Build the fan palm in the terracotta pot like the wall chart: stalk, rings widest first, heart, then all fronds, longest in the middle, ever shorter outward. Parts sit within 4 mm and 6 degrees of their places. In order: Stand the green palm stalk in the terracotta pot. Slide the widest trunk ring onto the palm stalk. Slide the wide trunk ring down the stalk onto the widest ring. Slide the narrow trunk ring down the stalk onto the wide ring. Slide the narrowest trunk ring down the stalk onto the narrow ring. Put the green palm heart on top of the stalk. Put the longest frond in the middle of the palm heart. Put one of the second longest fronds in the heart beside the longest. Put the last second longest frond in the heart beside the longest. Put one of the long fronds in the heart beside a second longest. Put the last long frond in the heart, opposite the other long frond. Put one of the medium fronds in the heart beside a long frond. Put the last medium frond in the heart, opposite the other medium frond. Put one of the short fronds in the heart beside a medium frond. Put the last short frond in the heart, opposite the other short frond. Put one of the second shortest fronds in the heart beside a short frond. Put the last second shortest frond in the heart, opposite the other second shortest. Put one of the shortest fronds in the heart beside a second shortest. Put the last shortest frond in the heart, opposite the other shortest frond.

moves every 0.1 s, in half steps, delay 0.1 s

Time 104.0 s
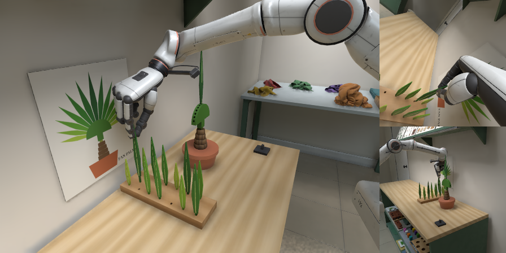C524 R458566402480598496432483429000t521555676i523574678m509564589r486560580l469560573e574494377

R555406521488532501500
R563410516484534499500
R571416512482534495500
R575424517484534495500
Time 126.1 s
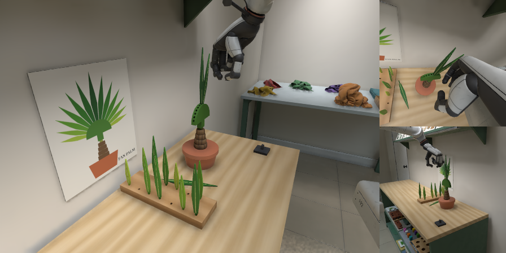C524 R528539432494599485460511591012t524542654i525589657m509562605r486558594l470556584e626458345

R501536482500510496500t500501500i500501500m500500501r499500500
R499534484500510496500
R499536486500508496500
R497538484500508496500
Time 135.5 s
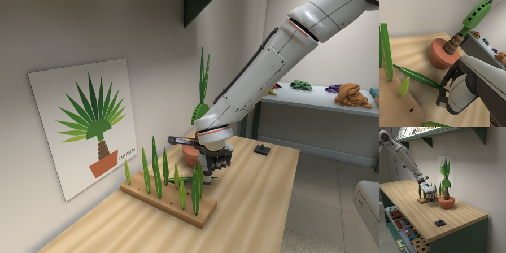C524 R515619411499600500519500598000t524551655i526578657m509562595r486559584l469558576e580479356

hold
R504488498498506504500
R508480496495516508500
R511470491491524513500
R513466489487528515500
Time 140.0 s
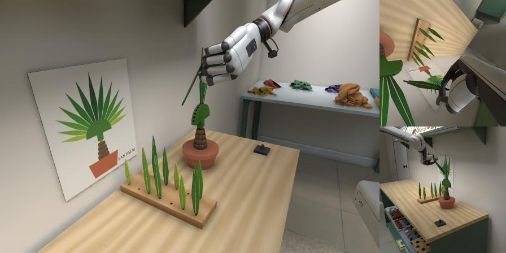C524 R506526423412528539477546414000t524553655i526578657m509564589r486561580l468559573e628458347

R486454537481522523500
R488458533485520521500
R492470527489516517500
R495488520493512512500
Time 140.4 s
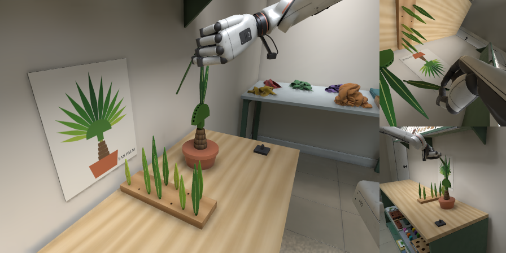C524 R503518430415522548459529414000t524553655i526578657m509564589r486561580l468559573e627458348

R501510514497506508500
R504526508
R502520504
hold
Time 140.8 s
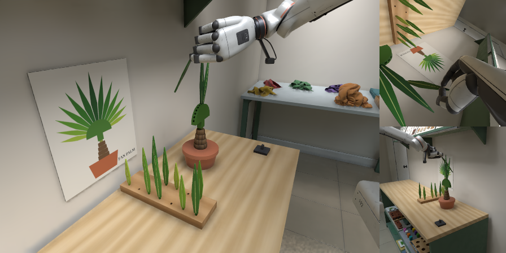C524 R502518435417519553451521415000t524553655i526578657m509564589r486561580l468559573e626459350

hold
hold
Rt501504498i501496498
Rt500502499i500497499m500500501r500500501l501500501
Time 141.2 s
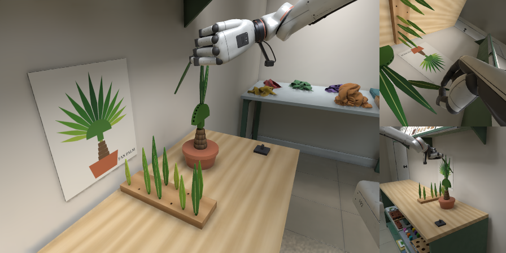C524 R502518435417518553451521416000t524553655i526578657m509564589r486561580l468559573e626459351

Rm500500503r500499502l501499502
Rm500499504r500499503l501499503
Rr500499503
hold
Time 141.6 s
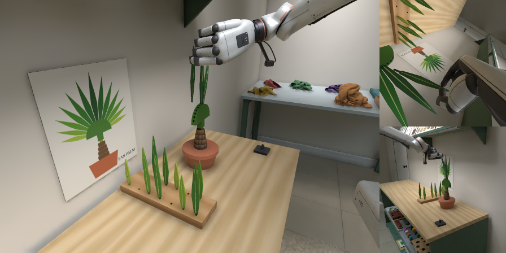C524 R502518435417518553451521416000t524552655i526578657m509563593r486560582l469558575e626459351

Rt500503499i501496498m500500502l501500501
R504498500498500496500
R504498502496502492500
R504498504493502488500
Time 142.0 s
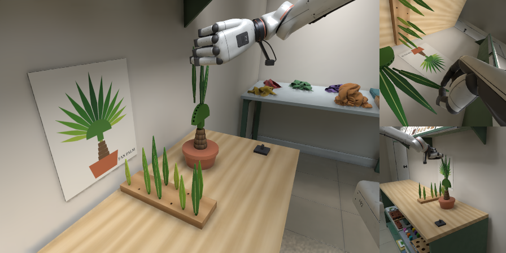C524 R503519436418520553451521415000t524552655i526578657m509562595r486559584l469558576e626459351

R504498504491500489500
R504498504493500490500t500504498
R504500504496502492500
Rt500503498
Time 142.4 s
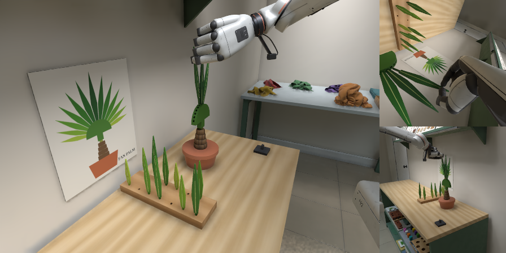C524 R503519437420529552452521415000t524552655i526578657m509562595r486559584l469558576e626459351

hold
hold
R500498498500498502500
hold
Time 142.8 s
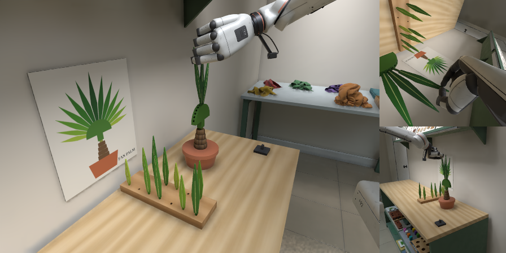C524 R503519437420531552452521415000t524552655i526577657m509562595r486559584l469558576e625459351

R500498500498498502500
hold
hold
hold
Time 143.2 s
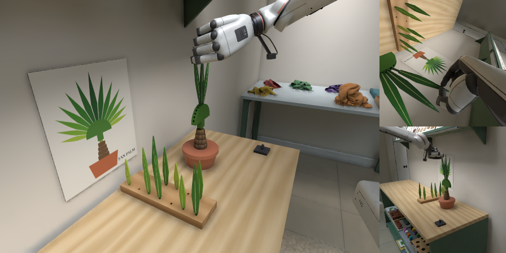C524 R503519437419530551453519414000t524552655i526577657m509562595r486559584l469558576e625459352

hold
R500500500
R500504502
R500506502
R502504500
R502504500
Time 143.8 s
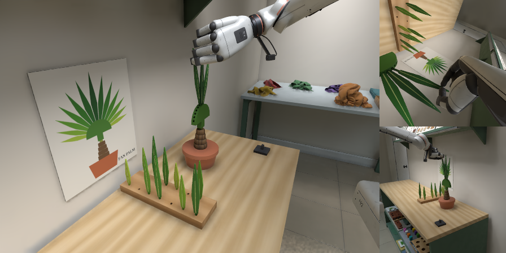C524 R503520437419530551453519414000t524552655i526577657m509562595r486559584l469558576e625459353

R502504500
R502506500
R504506500
R504508500
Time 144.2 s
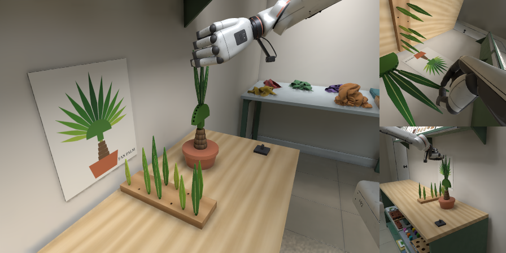C524 R503521437419530551453519414000t524552655i526577657m509562595r486559584l469558576e624459353

R504508500502500502500
R504510500
R504510500
R502510500500498500500
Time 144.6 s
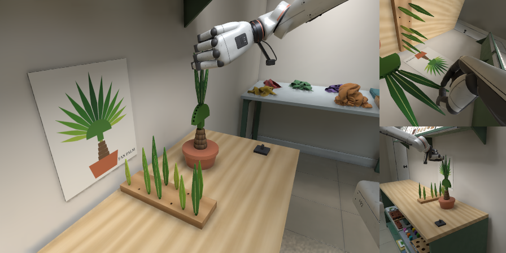C524 R504524437419529551453520414000t524552654i526577657m509562595r486559584l469558576e624459353

R502510500
R502498500500500500500t501503499
Ri500497498m500500499
Rt501504499m500500498r499500499l500500499
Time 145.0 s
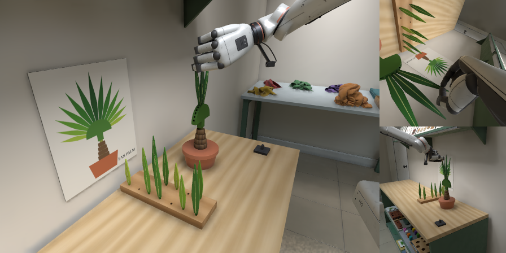C524 R504524438419529551453520414000t524553654i527576657m509562595r486559584l469558576e624459354

Rr499501498
hold
hold
Ri501497499m500501499
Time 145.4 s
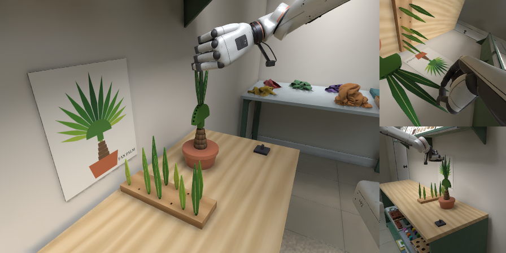C524 R504524438419529551453520414000t524553655i526577656m509562593r485560582l469558575e624459354

Rt500501499i500499499m500500499
Rt500499500i500501500m500500501
Rm500499501
Rt500498500i500502500
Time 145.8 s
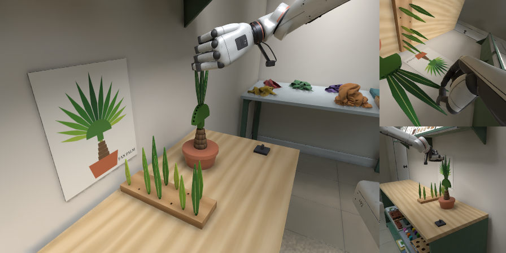C524 R504524438419529551453520414000t524553654i526577656m510563593r485560582l469558575e624459354

Rt500493500i499508500m500500503r500498504l501498503
Rt500495500m499501506r500498506l501498506
Rm499500506r500500506l500499505
Rm499501505r500501505l500500504
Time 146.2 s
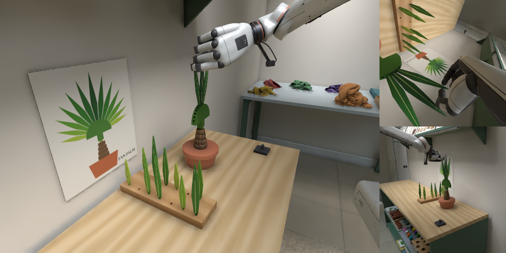C524 R504524438419529551453520414005t524547655i525585656m509563598r486558587l469556579e624459354

Rm500500503r500500503
R502498498i500501500m500500503r500500503l501500502
R517498489t501499500i500502500m500500503r500499502l501500502
R537498478m500500503r500499502
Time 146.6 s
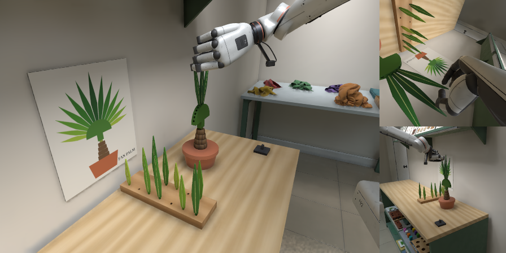C524 R504524437419529551453520414006t524547655i525586657m509562602r486559591l469556583e624459354

R554498469t500499500m500500503l501499502
R564498462r500499501
R556498466r500499501
R539498476
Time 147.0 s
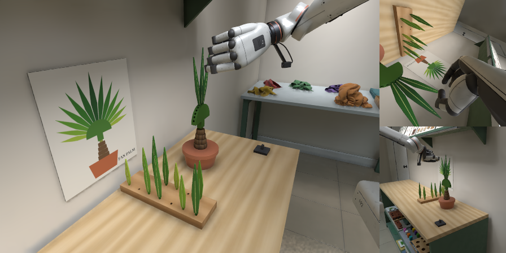C524 R516524431419528551453520414008t524546654i525588657m509562605r486557593l470555585e630458346

R519500489
hold
hold
R500500498
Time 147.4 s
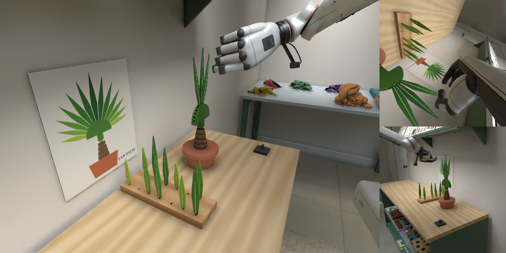C524 R520524428419529551453520414008t524546655i525588657m509562605r486557594l470555585e633457341

hold
Rt500500501i499501501
Rt500493507i497510511
Rt500477520i496532521
Rt501452521i496544518
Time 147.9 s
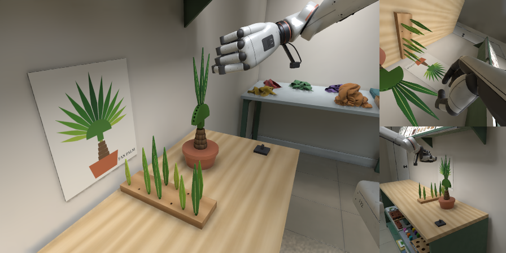C524 R520524428419529551453520414011t524544657i524591661m509562605r486557594l470555585e633457341

Rt500454513i499545506
Rt498466501i501526499
Rt497486498i501512498
Rt498492498
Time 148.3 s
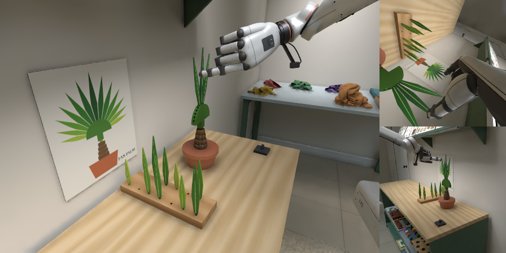C524 R520524428419529551453520414085t524496678i520642678m509562605r486557594l470555585e633457341

Rt499496499
R500500500502498498500t499506500i500496501
R498502498504494496500t499511501i500491501
R496506496506490494500t500514501i500488501
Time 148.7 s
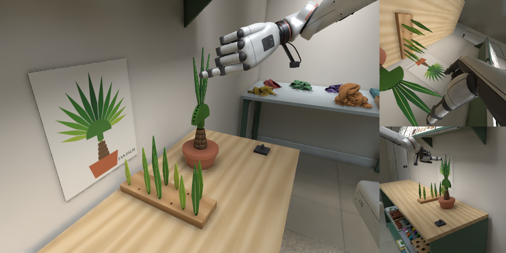C524 R520525428418529550455521413093t521488676i521643678m509562605r486557594l470555585e633457341

R492512495509488491500i500490500
R490514493511486489500i500490499
R490514493513482489500t500501498i500490499
R490514493513480487500t500502498i500490500
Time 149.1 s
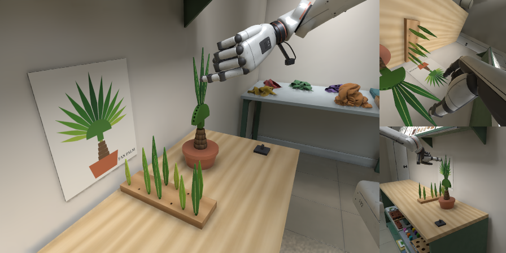C524 R517527427416531544465531411073t522501678i521628678m509562605r486557594l470555585e631458344

R488516493513482487500t500508499i500488500
R488516493511482487500t500512500i500487500
R488516493513480487500t500512500i500488500
R488516495513480489500t500512500i500488500
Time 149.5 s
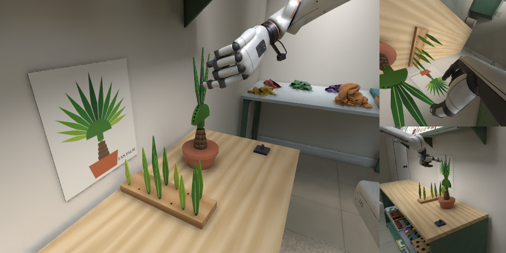C524 R515531425413535535482542411056t522510676i521612678m509562605r486557594l470555585e628458348

R488514493513482489500t500511500i500488500
R490514493513482487500t500511500i500488500
R488514493513482487500t500510500i500488500
R488516495513480487500t500510500i500488500
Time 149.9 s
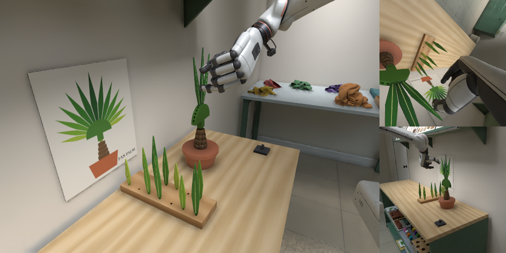C524 R512535423412539526499553415035t522524677i522598678m509562605r486557594l470555585e625459352

R488514493513480487500t499511500i500489500
R488514495513482487500t499511500i500495500
R488514495511482489500t500511500i500497500
R488516495511480489500t500511500
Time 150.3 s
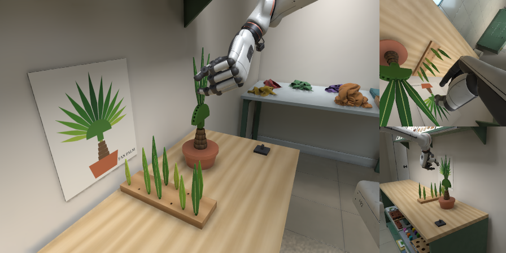C524 R509539421412545517516561422016t521537677i522587678m509562605r486557594l470555585e621460355

R488514495513480489500t500501499i500496499l500501499
R486514495513482487500t500503499i501493498m500500498r500501497l500501497
R486514495513482487500t500503500i500501500m500499500r500501500l500501500
R486514495513480489500t500503501i499503501m500500501r500500501l501500501
